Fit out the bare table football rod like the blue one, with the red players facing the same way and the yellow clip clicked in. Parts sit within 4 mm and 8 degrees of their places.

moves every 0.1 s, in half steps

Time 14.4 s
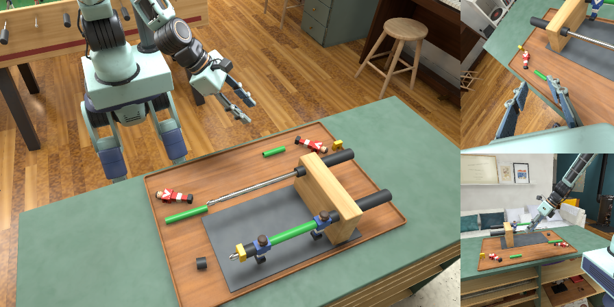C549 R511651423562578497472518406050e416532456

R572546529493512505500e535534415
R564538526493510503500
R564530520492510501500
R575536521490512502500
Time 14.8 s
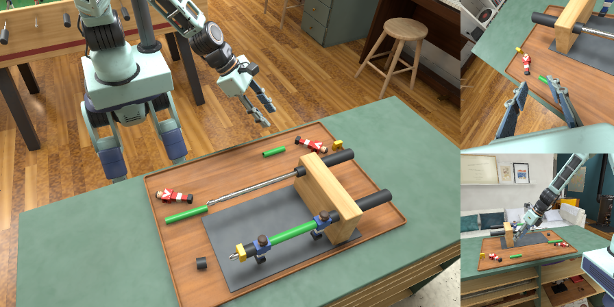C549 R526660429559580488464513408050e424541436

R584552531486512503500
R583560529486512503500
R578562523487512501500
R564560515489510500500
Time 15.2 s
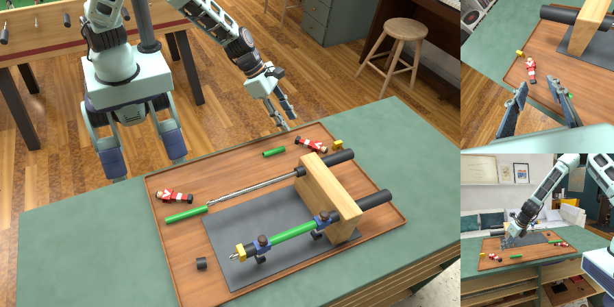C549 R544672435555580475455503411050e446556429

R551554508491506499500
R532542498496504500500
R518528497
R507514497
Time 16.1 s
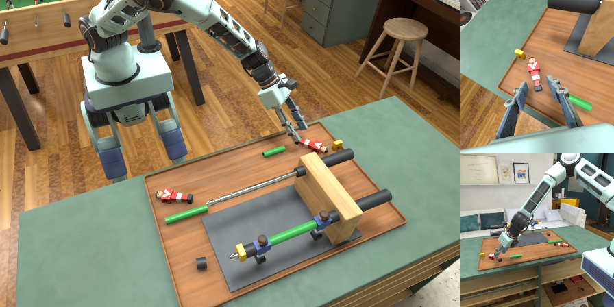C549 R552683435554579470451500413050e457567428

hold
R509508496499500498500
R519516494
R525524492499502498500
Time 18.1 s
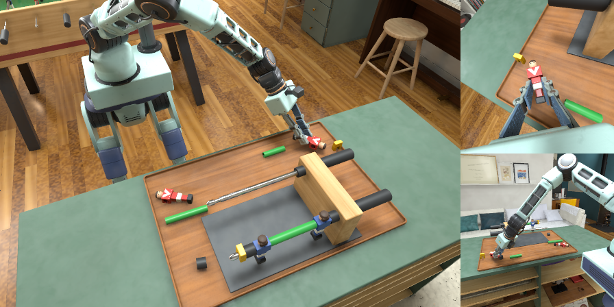C549 R557686432554579471450503413023e460572427

R433456488522508506500
R413466481525510507500
R404474476525510507500
R405480472521510509500
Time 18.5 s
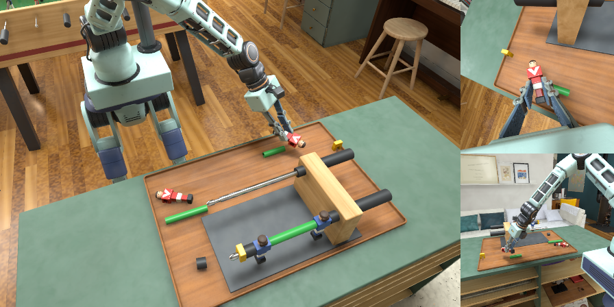C549 R537678428548586484443516419023e444559424

R404486470516510509500
R406488464514510507500e424470487
R408488459510512509500e423476486
R409488455507512508500
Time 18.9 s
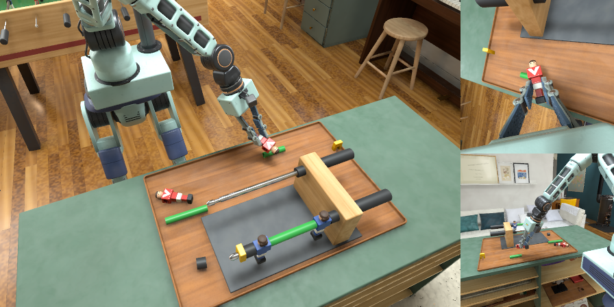C549 R519675421543589488437520425023e427551422

R410488452507512506500
R413488449504512505500
R417488443502512506500
R418488440500512504500
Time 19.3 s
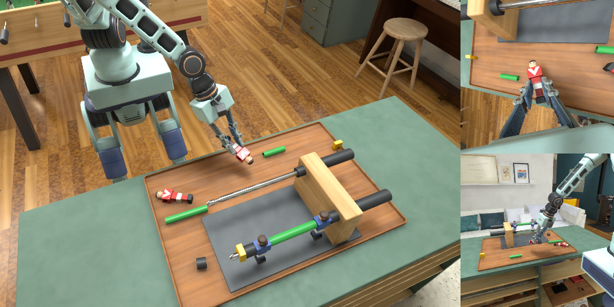C549 R498672408538591486429520432023e410547423

R421488437497512503500
R425486435495514504500
R428486432493514503500
R428486428488516503500
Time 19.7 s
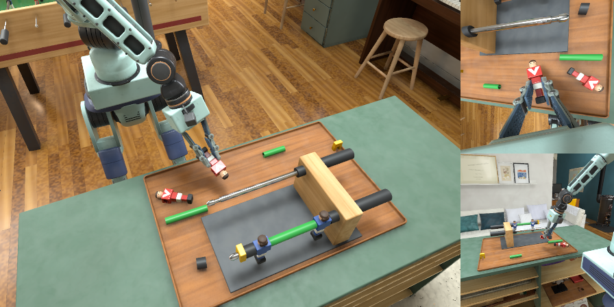C549 R480669393535591478422515439023e397544426

R433486424486518502500
R440486421484518502500e501480534
R450488423481518501500e523480536
R461490429478518498500e534482532
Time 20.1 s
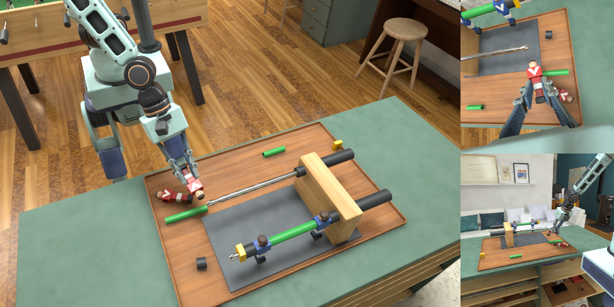C549 R469667378531588465415509448023e397540434

R471492438475518497500e512498502
R484494444475516497500e486516471
R498496447474516495500e477528453
R519500460474514493500e487538445
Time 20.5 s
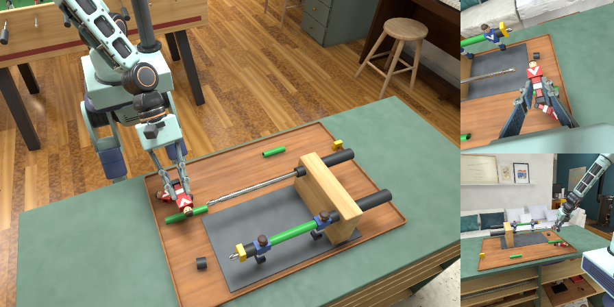C549 R464666366527580446409502458023e397542430

R529502475478510494500e500538446
R531504492486506497500e510528460
R527504502e512518476
R517504504e509508490
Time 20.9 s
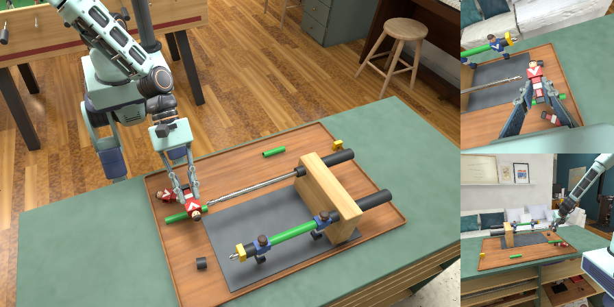C549 R471666363526572436407500463023e398548421

Re505502496
R501502502
hold
hold
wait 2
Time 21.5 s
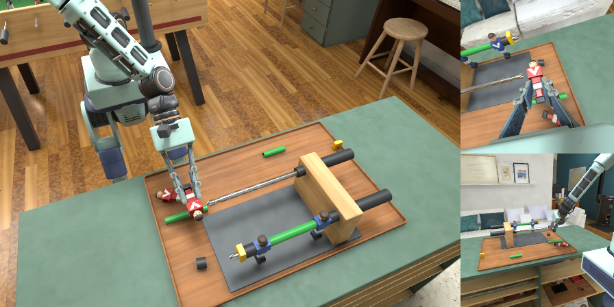C549 R471667363526573436407500463023e398549420

R504500500
R509500501498500501500
R512500502
R512500504
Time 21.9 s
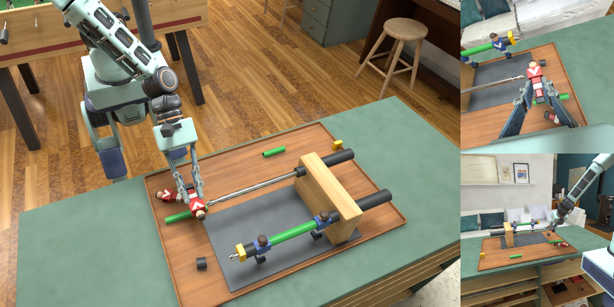C549 R473667363526572436407500463023e400549420

R512500504
R512500504
R513500506
R513500506
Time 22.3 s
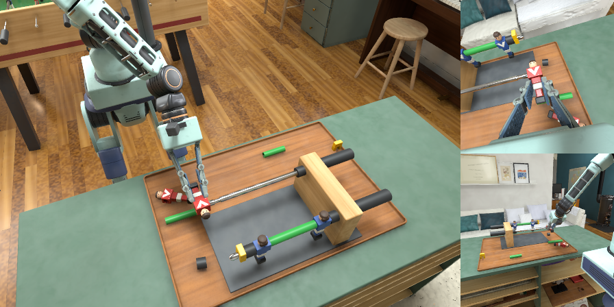C549 R476667364526572436407500463023e402549419

R513500506
R518500508
R523500510
R529500512
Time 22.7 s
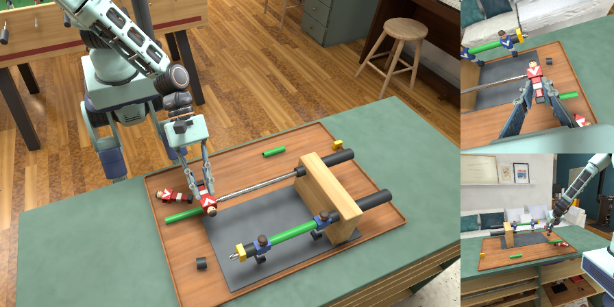C549 R480667366526572436407500463023e405550418

R534500514
R538500515
R536500516
R529500512
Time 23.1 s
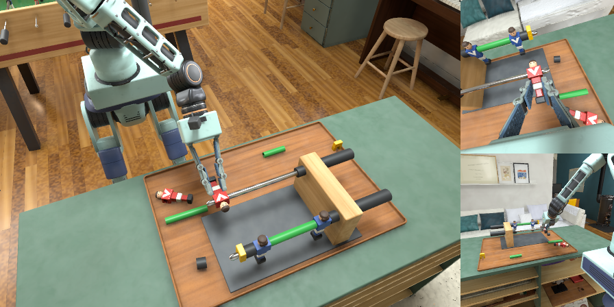C549 R487667369526572436407500463023e410552417

R523500508
R516500507
R510500504
R505500502
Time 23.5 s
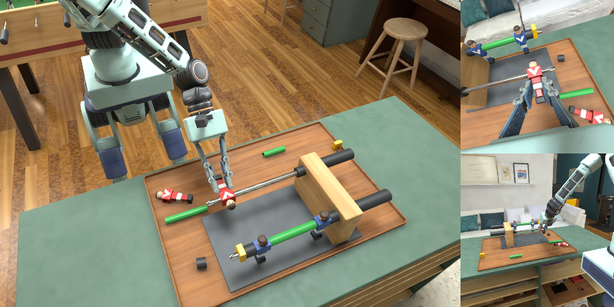C549 R491667371526572436407500463023e413552417

hold
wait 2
R500500500500500500517
hold
hold
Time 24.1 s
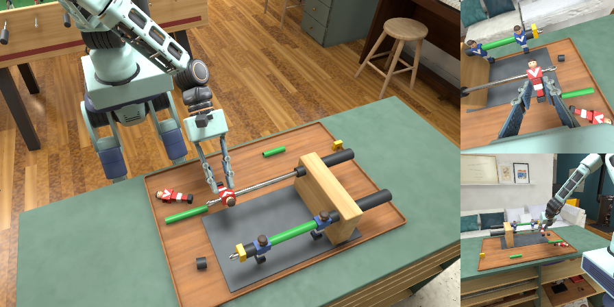C549 R491667371526572436407500463035e413552417

hold
R498494505
R495482515
R487474522501496502500
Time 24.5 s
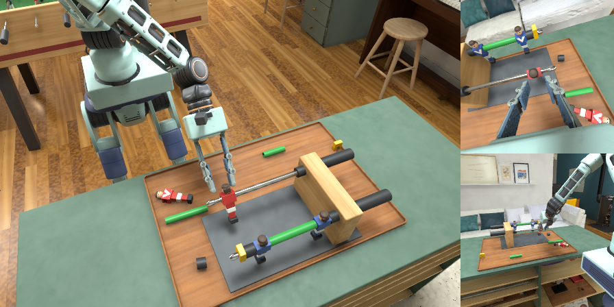C549 R491665372526572436407500463040e413551419

R479472523500488504500
R474480517500480506500
R473492507501472508500
R471504497502466510503
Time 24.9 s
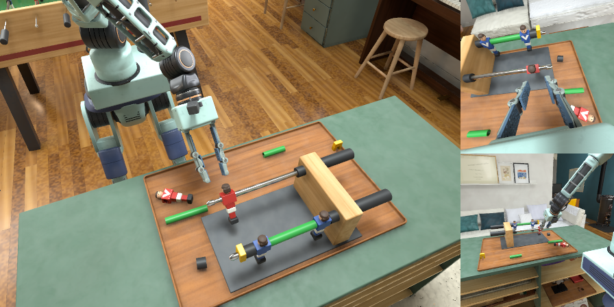C549 R486661376532573440414496450040e406544427

R469512493502466510500
R470514489501466508500
R471514488501466508500
R471514488503466507500
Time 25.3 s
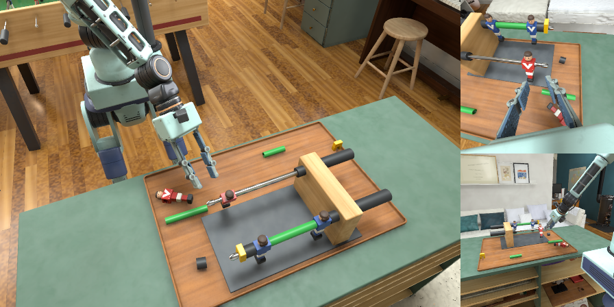C549 R479664374541577450431490429043e398543428

R473514487502466506500
R473514485502466506500
R475514486502466506500
R475514486502464506500
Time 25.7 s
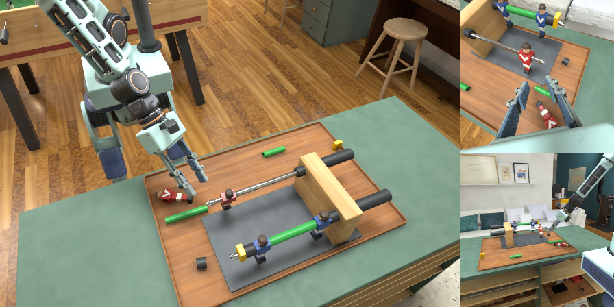C549 R474666371547579462449489414043e391544427

R475514486504464505500
R475514486504466505500
R475514486503466503500
R475514486504466500500
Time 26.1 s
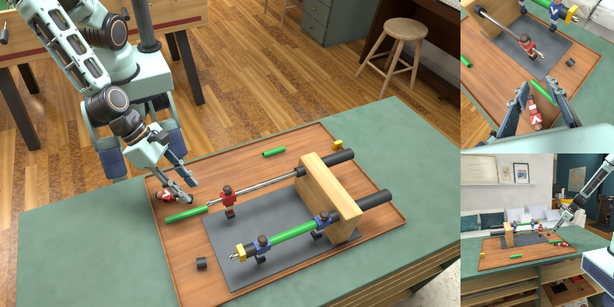C549 R467670368553582479478490403043e388547424

R474514484504464500500
R477514486504464500500
R477516486506466500500
R478518487507466497500
